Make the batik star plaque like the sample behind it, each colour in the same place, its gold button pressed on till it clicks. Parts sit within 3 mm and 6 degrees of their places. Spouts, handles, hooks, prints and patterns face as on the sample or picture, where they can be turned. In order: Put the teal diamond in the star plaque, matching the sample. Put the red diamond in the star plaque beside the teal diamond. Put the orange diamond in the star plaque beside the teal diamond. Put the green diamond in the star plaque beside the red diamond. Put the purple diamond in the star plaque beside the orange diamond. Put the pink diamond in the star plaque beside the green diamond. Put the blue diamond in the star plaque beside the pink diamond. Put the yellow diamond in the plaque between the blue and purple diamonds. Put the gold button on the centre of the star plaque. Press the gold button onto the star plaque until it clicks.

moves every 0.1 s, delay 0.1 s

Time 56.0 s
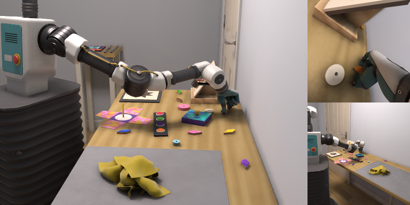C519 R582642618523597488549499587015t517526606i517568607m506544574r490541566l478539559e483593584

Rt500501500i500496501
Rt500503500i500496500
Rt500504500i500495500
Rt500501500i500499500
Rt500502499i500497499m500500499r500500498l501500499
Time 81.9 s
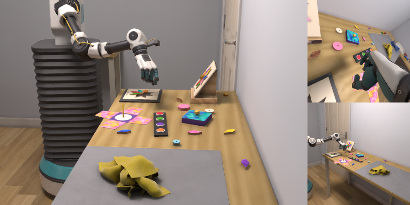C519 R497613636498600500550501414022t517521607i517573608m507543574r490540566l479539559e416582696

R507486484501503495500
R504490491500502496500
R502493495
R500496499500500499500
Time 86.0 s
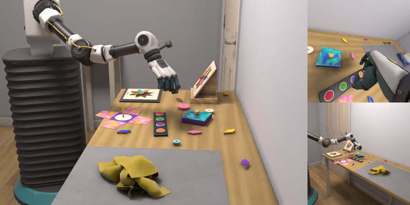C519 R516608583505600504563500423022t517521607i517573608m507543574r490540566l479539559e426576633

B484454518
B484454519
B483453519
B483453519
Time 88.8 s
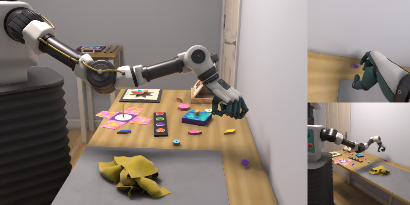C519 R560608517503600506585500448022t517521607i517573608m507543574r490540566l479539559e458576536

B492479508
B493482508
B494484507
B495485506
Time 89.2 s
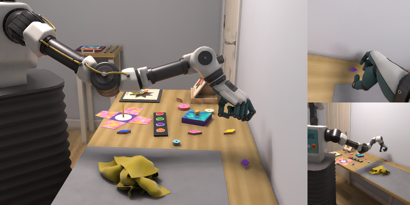C519 R565608512503600506587500451022t517521607i517573608m507543574r490540566l479539559e462576528

B495487505
B496490504
B497492503
B498494502
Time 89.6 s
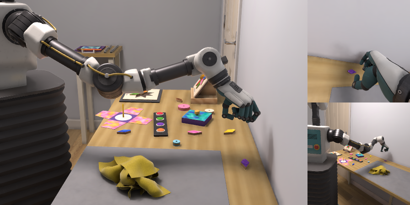C519 R567608510503600506588500452022t517521607i517573608m507543574r490540566l479539559e464576525

B499497502
hold
hold
hold
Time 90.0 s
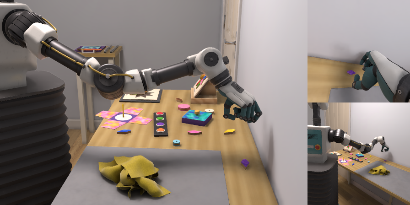C519 R568608510503600506588500452022t517521607i517573608m507543574r490540566l479539559e465576524

hold
hold
R498499500
R498504501e501505501
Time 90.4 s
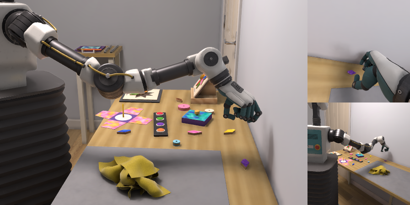C519 R568608510503600506588500452022t517521607i517573608m507543574r490540566l479539559e465576524

R498513501e502514500
R498522501e502523499
R498527500e501526498
R498524500500500500500e501524497
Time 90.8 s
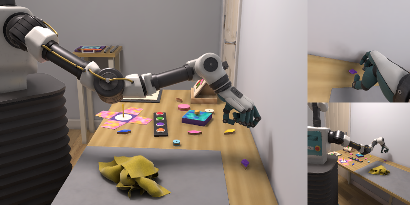C519 R567613510503600506588500452022t517521607i517573608m507543574r490540566l479539559e465581524

R498519499e502522497
R498517500e502523496
R498518500e502524495
R498516501e502523494
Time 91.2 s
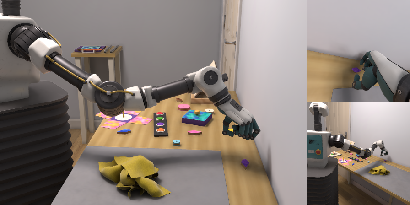C519 R568623510502600506588501452022t517521607i517573608m507543574r490540566l479539559e465591522

R498507500e502516494
R498498500
hold
hold
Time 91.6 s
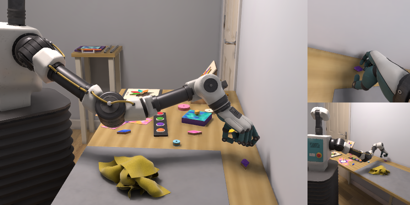C519 R568628510502600506588501452022t517521607i517573608m507543574r490540566l479539559e465598519

hold
hold
R501500495502501498500
R504500489503502497500
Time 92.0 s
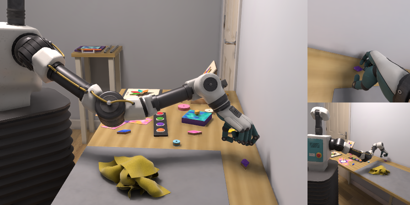C519 R567627510502600506588501452022t517521607i517573608m507543574r490540566l479539559e465598519

R506504481506503496500
R507509479507504496500
R505511484505503496500
R502508492503502498500
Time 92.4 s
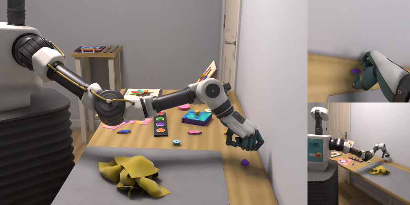C519 R570630504507599513586500449022t517521607i517573608m507543574r490540566l479539559e465596518

R499504498501501499500
hold
hold
hold
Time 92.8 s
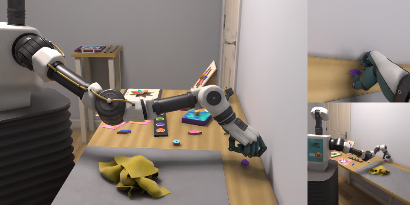C519 R572632502509598515585500447022t517521607i517573608m507543574r490540566l479539559e465596518

hold
R496511500
R495522499
R496524500
R497516500
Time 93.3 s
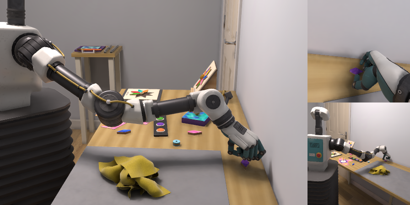C519 R571637502509598515585500447022t517521607i517573608m507543574r490540566l479539559e465597518

R498508501
R497504500499500500500
hold
hold
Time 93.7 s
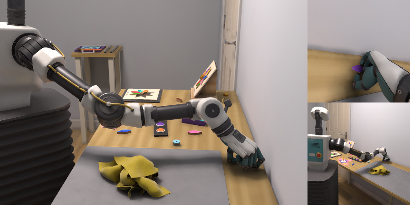C519 R571642502509598515585500447022t517521606i517573608m507543574r490540566l479539559e464599519

hold
Rt500505500i500495500
hold
Ri500495500
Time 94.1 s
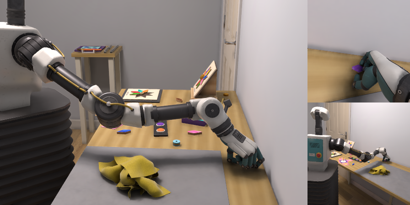C519 R571642502509599514585500447017t517524606i517569608m507543574r490540566l479539559e464599519

Ri501495500
Ri501495500
Rt500497500i501495500
Ri500495500
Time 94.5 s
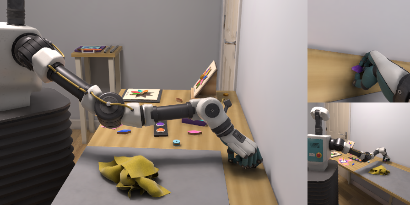C519 R571642502509599514585500447013t517526606i518564608m507543574r490540566l479539559e464599519

Rt500501500i500499499
Rt500505500i500499499m500500498r500500498l500501499
Rt501508499i501497498m500500497r500500497l501500497
R498496500m500500497
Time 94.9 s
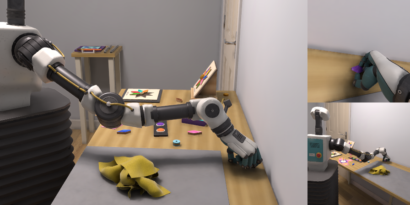C519 R571642502509599514585500447011t517527606i518563607m507544572r490540565l479539558e464599519

R498492500t500506498i501493497m500500497r500500497l501500497
R498485503500499500500m500500497r500500497
R495477507501498500500t500503499i501495498m500500497l500500498
R491471517501494499500t500501499i501496499m500500497r499500497l500500498
